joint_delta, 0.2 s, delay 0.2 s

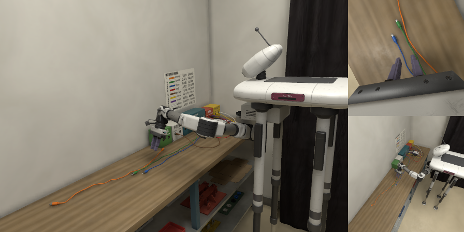R joints -85 107 84 104 97 94 -95, 679 334 114, 11 40 -91, 97 -25 1, 26. Torso joints 557. Base. Camera -293 1315 668, 61 -75 -26, -78 -62 -7

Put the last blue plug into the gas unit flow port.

R485482548423527500461500 B500500500
